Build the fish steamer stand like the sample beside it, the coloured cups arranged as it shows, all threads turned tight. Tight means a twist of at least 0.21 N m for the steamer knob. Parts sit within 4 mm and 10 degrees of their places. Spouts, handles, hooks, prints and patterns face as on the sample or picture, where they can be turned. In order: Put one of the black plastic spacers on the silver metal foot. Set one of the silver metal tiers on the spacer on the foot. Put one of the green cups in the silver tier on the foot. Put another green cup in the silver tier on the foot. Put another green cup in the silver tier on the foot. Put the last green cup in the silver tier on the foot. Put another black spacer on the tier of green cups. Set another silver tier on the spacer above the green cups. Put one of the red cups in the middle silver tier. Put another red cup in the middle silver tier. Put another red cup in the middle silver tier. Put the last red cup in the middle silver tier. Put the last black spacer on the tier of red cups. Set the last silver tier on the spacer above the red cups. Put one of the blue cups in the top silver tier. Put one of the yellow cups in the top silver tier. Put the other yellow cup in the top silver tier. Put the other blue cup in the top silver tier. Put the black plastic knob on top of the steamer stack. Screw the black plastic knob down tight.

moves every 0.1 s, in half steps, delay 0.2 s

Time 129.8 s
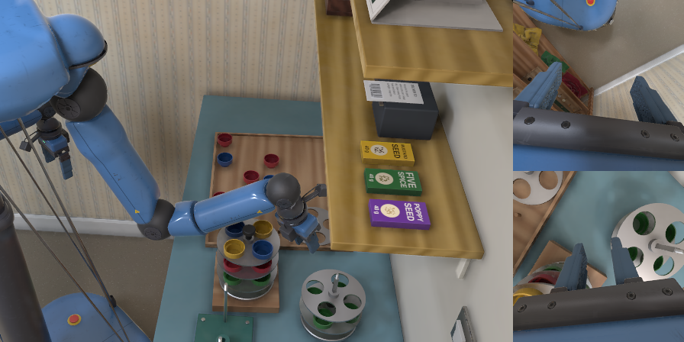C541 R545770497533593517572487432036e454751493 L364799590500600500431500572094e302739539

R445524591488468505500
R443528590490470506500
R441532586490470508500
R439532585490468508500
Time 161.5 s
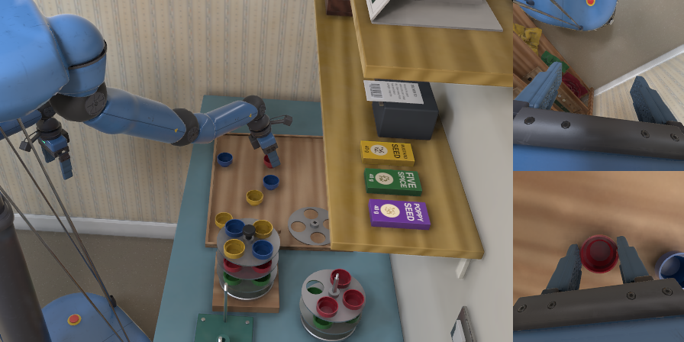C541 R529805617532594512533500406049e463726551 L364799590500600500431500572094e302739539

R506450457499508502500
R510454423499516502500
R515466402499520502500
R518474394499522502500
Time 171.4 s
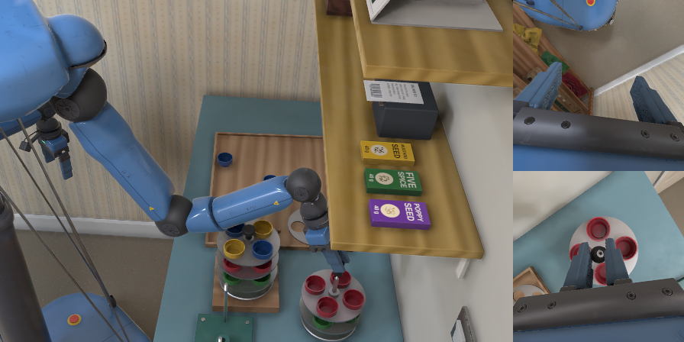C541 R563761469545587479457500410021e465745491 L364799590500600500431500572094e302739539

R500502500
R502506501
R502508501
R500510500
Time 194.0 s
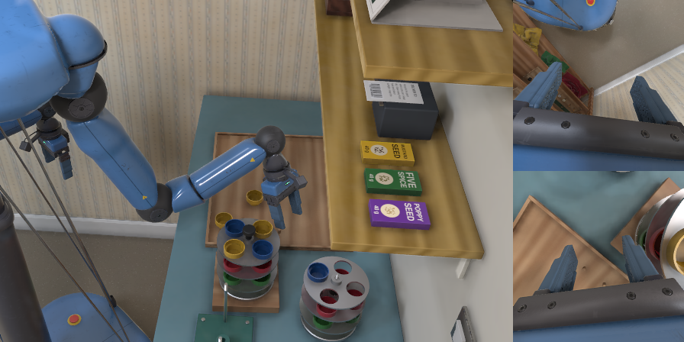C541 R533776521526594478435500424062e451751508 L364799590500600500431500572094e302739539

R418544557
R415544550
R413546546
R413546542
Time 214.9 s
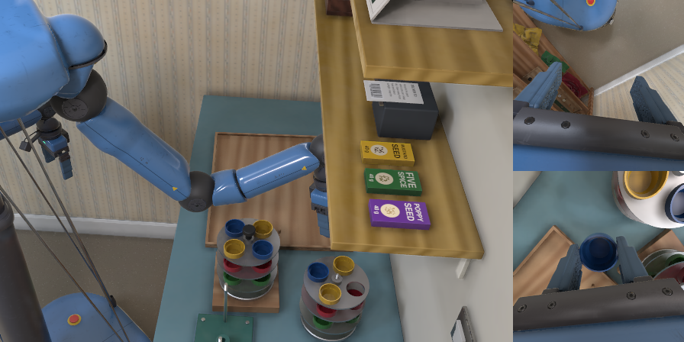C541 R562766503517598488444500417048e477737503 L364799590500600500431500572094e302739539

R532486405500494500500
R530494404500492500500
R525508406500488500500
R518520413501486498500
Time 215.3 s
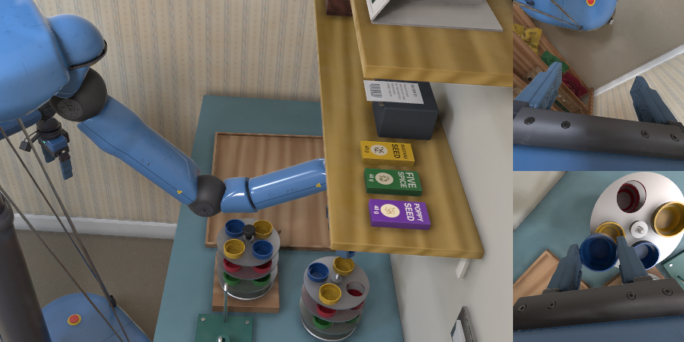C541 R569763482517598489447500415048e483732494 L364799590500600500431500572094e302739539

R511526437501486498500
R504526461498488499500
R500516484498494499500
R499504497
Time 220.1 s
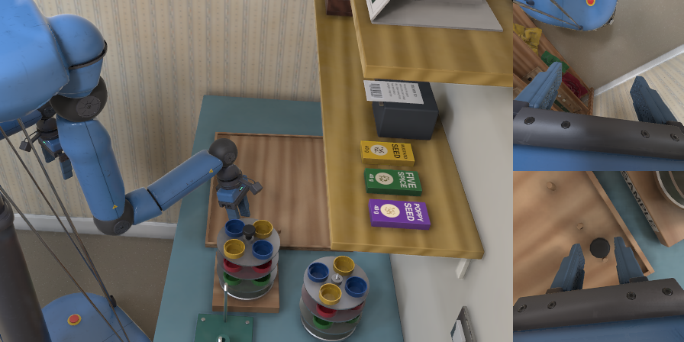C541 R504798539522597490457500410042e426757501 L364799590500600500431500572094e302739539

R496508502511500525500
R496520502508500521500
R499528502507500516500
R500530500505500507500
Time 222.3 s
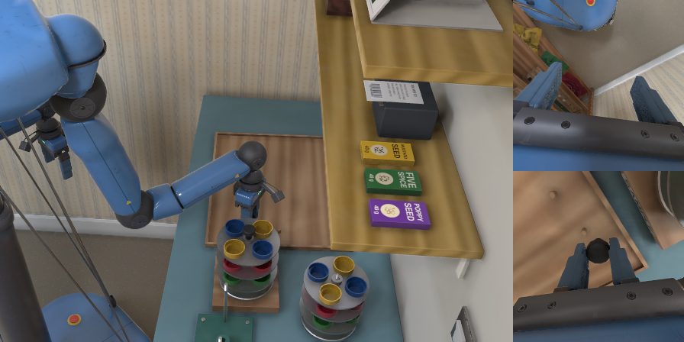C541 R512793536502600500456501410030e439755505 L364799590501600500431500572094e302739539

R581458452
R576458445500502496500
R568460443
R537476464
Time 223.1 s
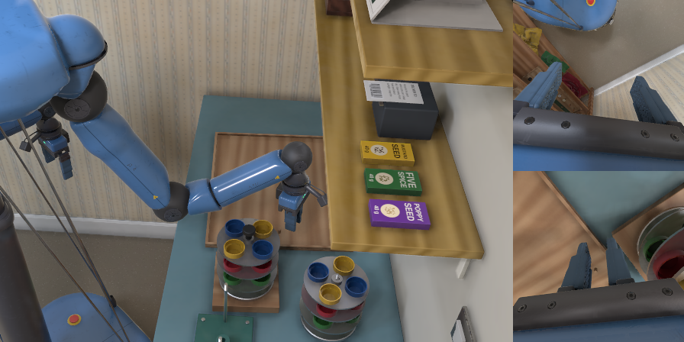C541 R538780519505600501455503411024e461747505 L364799590500600500431500572094e302739539

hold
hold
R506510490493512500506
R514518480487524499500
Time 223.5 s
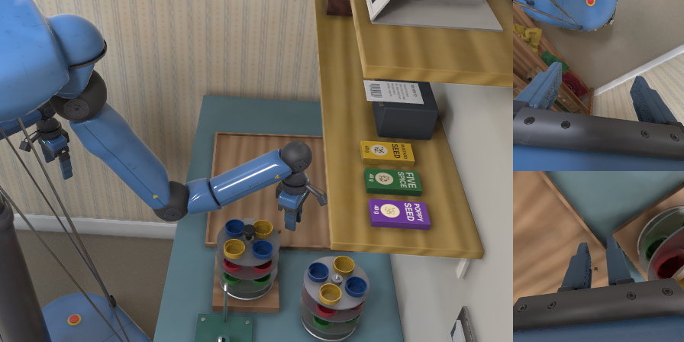C541 R538780520505600501455503411024e461747505 L364799590500600500431500572094e302739539

R520520477483530497500
R520520477483530497500
R520522477483530497500
R520522477482530494500
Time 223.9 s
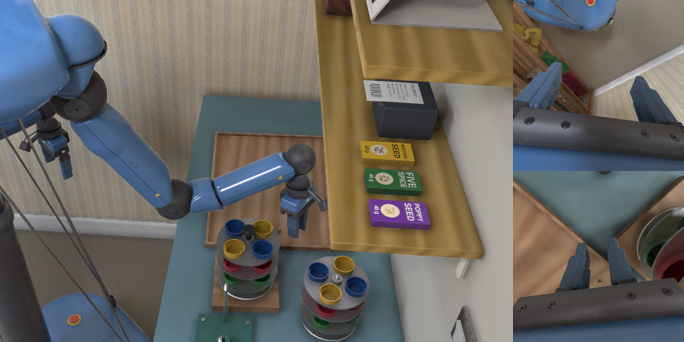C541 R542783515505599490440495420030e463746505 L364799590500600500431500572094e302739539

R519520476481530493500
R519520476482530492500
R521520475483530490500
R520520477483530490500
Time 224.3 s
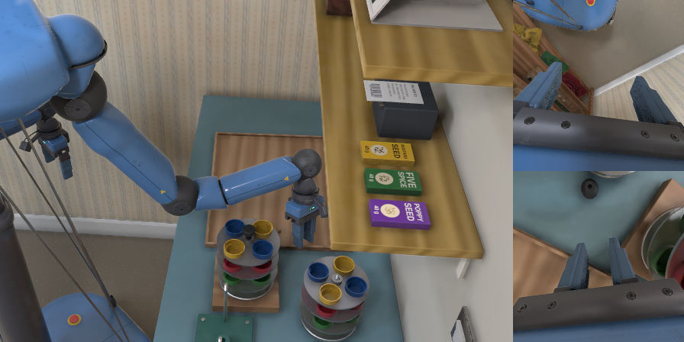C541 R546788510505597476423488438030e466744507 L364799590500600500431500572094e302739539

R519520476483530490500
R519520476483528490500
R520520477482528487500
R520520477483528485500
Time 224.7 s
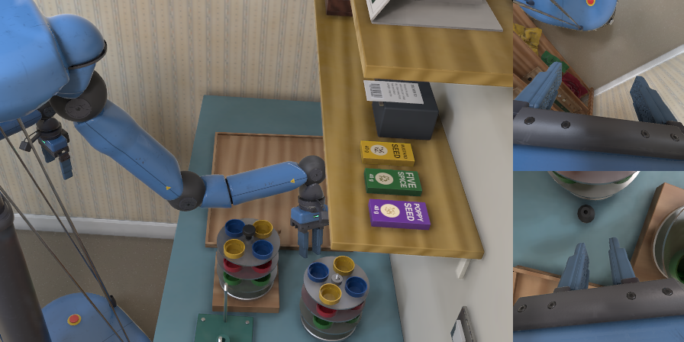C541 R550793505505592462410488459030e470742508 L364799590500600500431500572094e302739539

R520518477483526485500
R518518478481526484500
R517516480483524485500
R517514482486518487500
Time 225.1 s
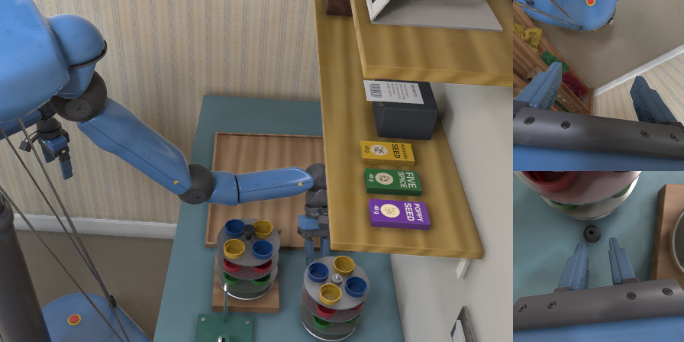C541 R555798500504586449402494481030e475738510 L364799590500600500431500572094e302739539

R511508490493510492500
hold
hold
R498498499500500500500
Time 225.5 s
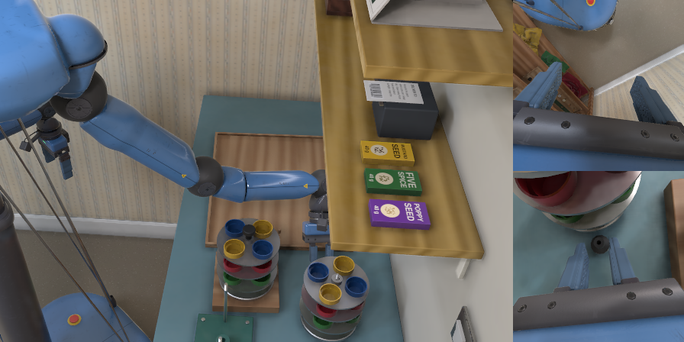C541 R558801497504581442400500493030e480733512 L364799590500600500431500572094e302739539

R499502497
R501512491
R500522484
R500526479
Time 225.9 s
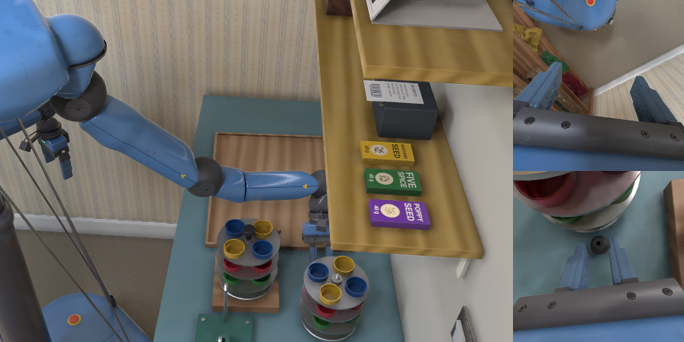C541 R558801496505581442400500493030e480733512 L364799590500600500431500572094e302739539

R501524482
R501514491
hold
hold
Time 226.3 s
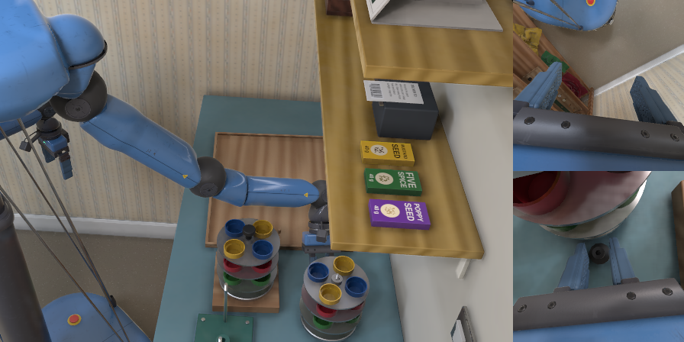C541 R558806492504581441400500493030e482732510 L364799590500600500431500572094e302739539

R500500500500500500479
hold
hold
hold
hold
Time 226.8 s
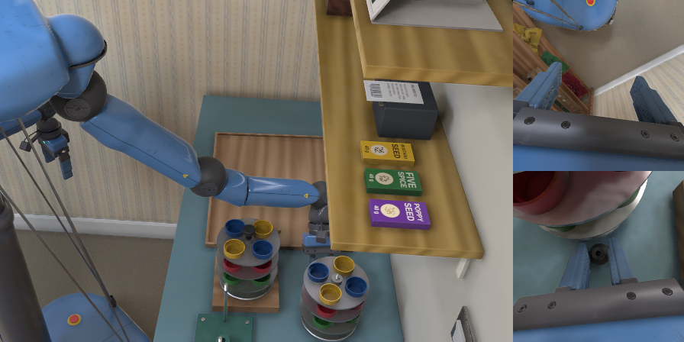C541 R558807492504581441400500493021e482731510 L364799590500600500431500572094e302739539

hold
R499494502500500500493
R500478512
R497458526
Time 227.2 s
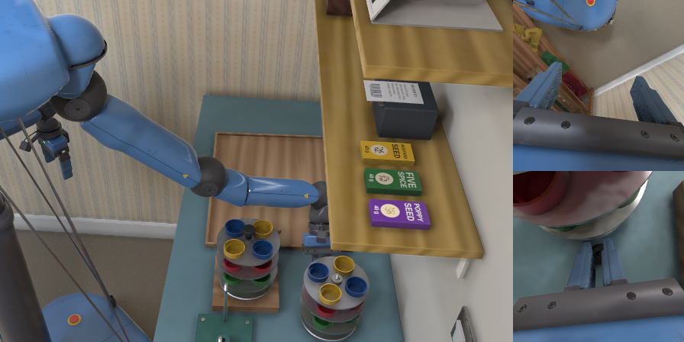C541 R558806492504581441400500493015e482731510 L364799590500600500431500572094e302739539

R489444542504500505500
R481442556510496511500
R472462560517492515500
R462490561523490520500
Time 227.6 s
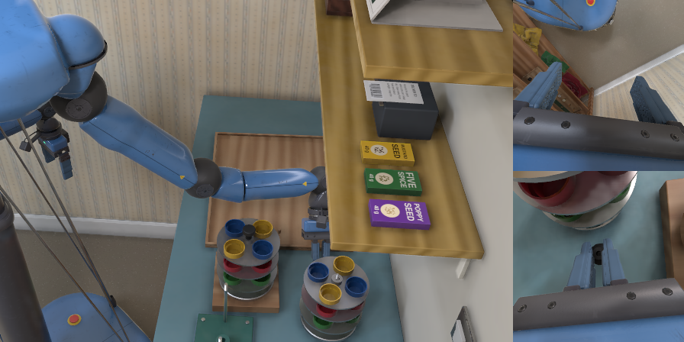C541 R556797499503583444400498492015e479734512 L364799590500600500431500572094e302739539

R460504560528490523500
R460508560528490523500
R460510560529488522500
R460508560530488520500
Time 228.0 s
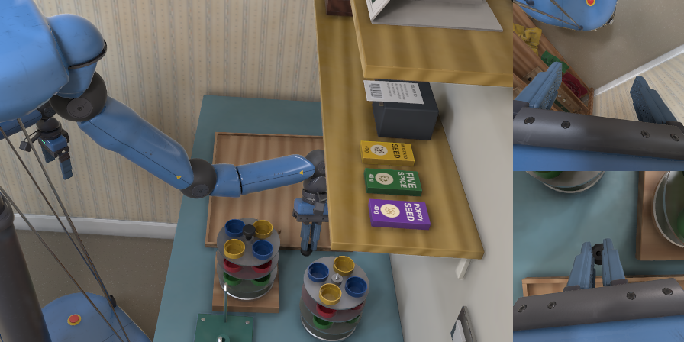C541 R548794513494591459403486483015e476736513 L364799590500600500431500572094e302739539

R460506560530488520500
R460504560531488518500
R460506560531488518500
R460506557531488518500
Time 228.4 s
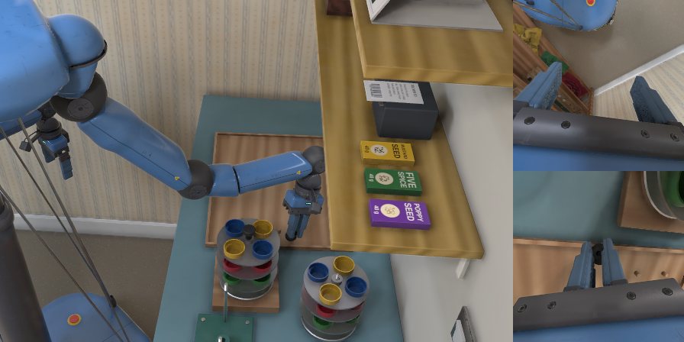C541 R539796527482596479408477469015e474737514 L364799590500600500431500572094e302739539

R461504558532488516500
R460504560533488515500
R460504560533488515500
R460502560534488513500
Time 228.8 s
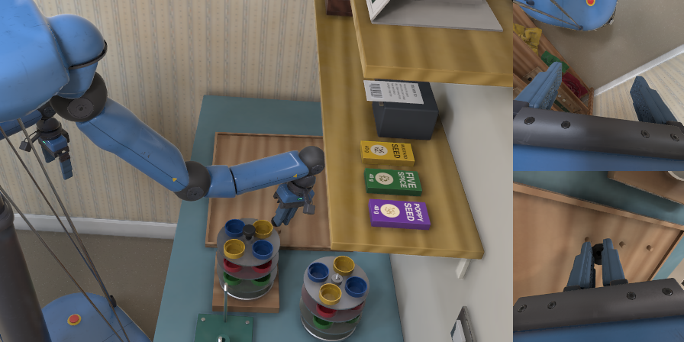C541 R531797540471596501415474454015e472739514 L364799590500600500431500572094e302739539

R460504560534488513500
R460504560534488513500
R461506558535490511500
R461508558536490510500
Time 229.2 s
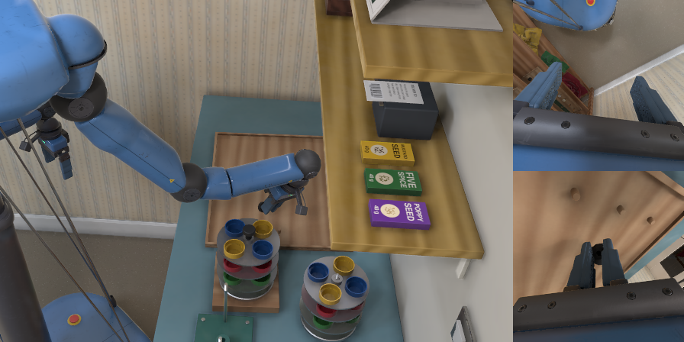C541 R522798553460589521422480440015e470740514 L364799590500600500431500572094e302739539

R461510558534490509500
R462512557534492509500
R466514550531492506500
R475512539525494505500
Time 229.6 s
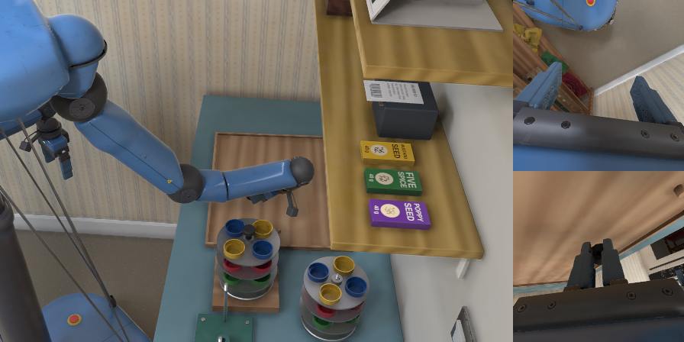C541 R513800566452578540429491431015e468742515 L364799590500600500431500572094e302739539

R485506521
R496502507504500500500
hold
hold
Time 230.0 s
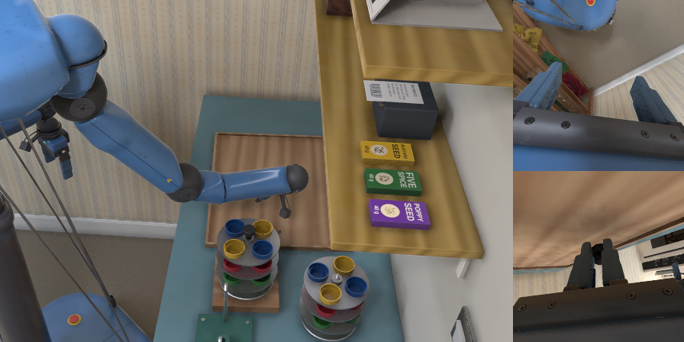C541 R508802574448570549431500427015e467742516 L364799590500600500431500572094e302739539

R501510498
R499520497
R498524499
R500522500500500500535
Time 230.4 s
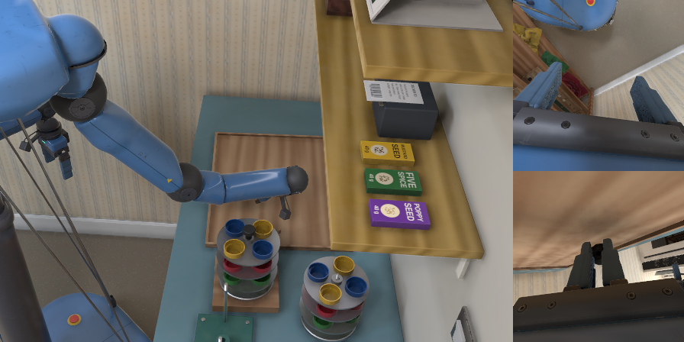C541 R508803573448569550431500427015e468742516 L364799590500600500431500572094e302739539

R500512500
hold
hold
hold
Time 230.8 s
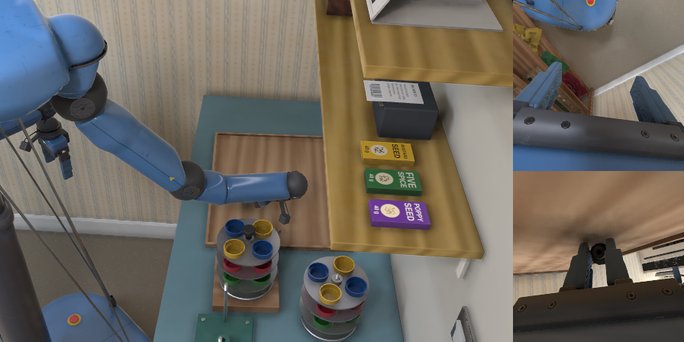C541 R508807573448569550431500427029e469740516 L364799590500600500431500572094e302739539

hold
R500500500498500499500
R500496500490500489500
R499490502482500480500
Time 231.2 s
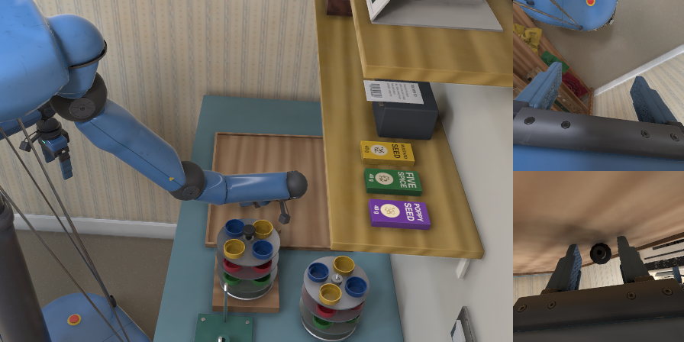C541 R508807573448570549431500427050e469741516 L364799590500600500431500572094e302739539

R496488502477500475500
R497490501476500474500
R499492502476500474500
R499494502474500473500
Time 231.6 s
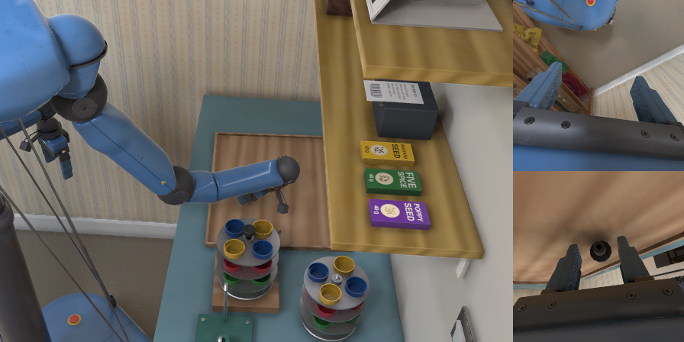C541 R508806574460583539431500427050e462745516 L364799590500600500431500572094e302739539

R499496502474500473500
R499498502476500474500
R499498502476500474500
R500496500474500473500
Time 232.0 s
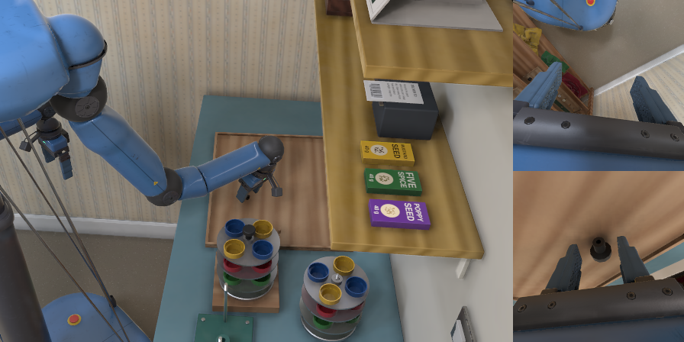C541 R508804574478595521431500428050e454748518 L364799590500600500431500572094e302739539

R500496500474500473500
R500498500476500474500
R499498502476500474500
R499496502474498473500
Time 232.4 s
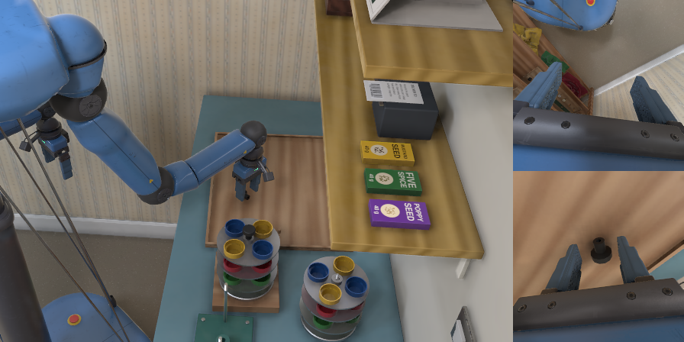C541 R508804574498600502431500428050e449749521 L364799590500600500431500572094e302739539

R500496500474498473500
R500498500476500474500
R499498502476500474500
R499496502474500473500
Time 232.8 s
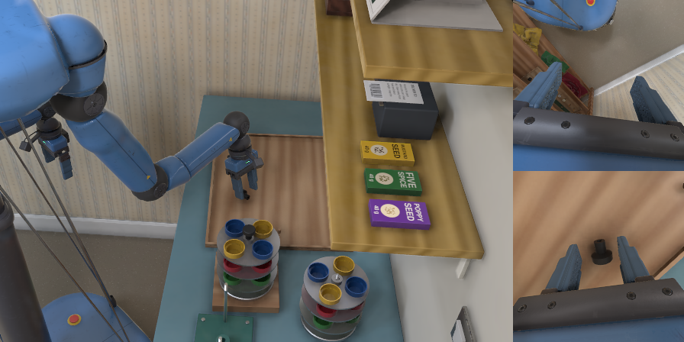C541 R508803574518597483431500427050e445750524 L364799590500600500431500572094e302739539

R499496502474500473500
R497496501476500474500
R497494501476500474500
R497494501476500474500
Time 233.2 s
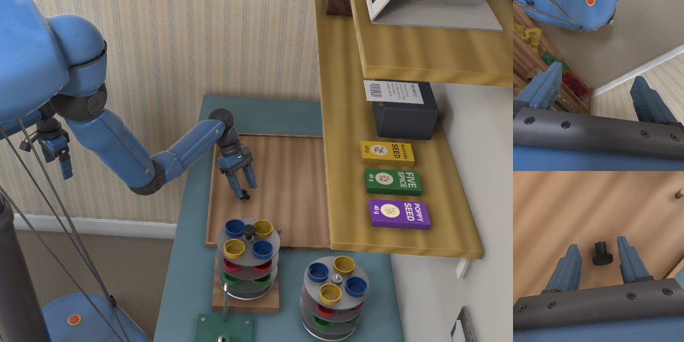C541 R508803574537586465431500427050e442749528 L364799590500600500431500572094e302739539

R499494502477500475500
R499496502482500480500
R499498502490500489500
hold
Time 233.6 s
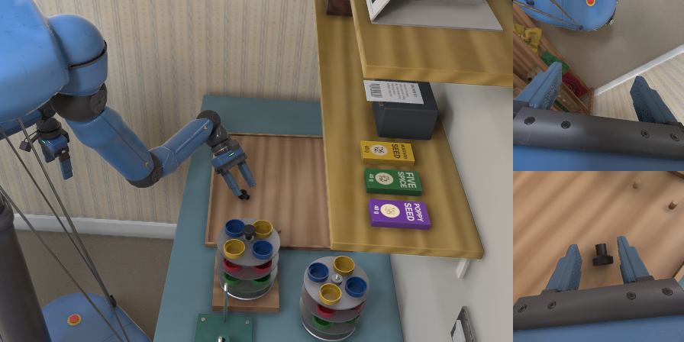C541 R507802575552570451431500427050e440747534 L364799590500600500431500572094e302739539

hold
hold
R497512498500500500492
R497526498
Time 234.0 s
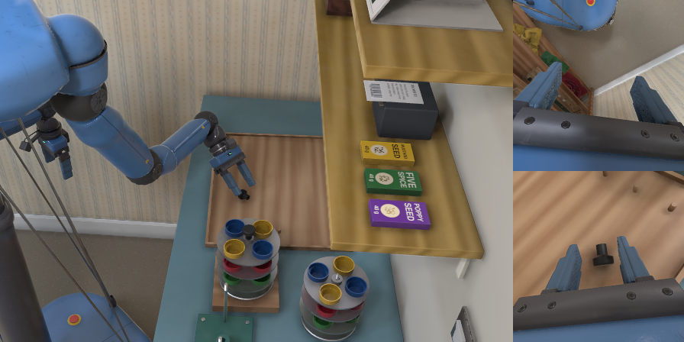C541 R507801575554567449431500427050e440746535 L364799590500600500431500572094e302739539

R496528500
R497522501
R498514499
hold
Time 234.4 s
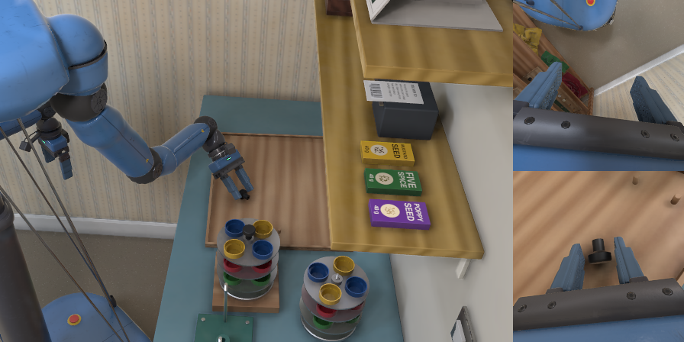C541 R506806575554567449431500427042e440746536 L364799590500600500431500572094e302739539

hold
R498498499500500500480
hold
R500500500
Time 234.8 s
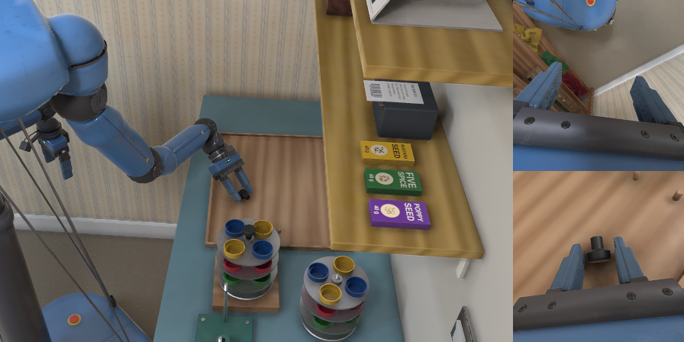C541 R506808574554567449431500427042e440746536 L364799590500600500431500572094e302739539

hold
hold
hold
R502498501502500501500
R502490501509500512500
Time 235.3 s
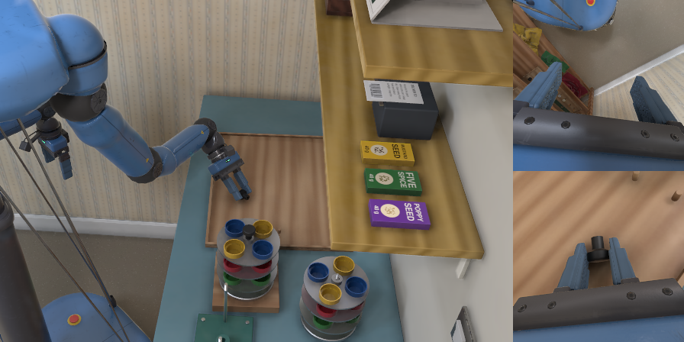C541 R506807574554567449431500427030e440746536 L364799590500600500431500572094e302739539

R501482498519500523500
R501486498524500526500
R501494498525500529500
R500498500525500529500
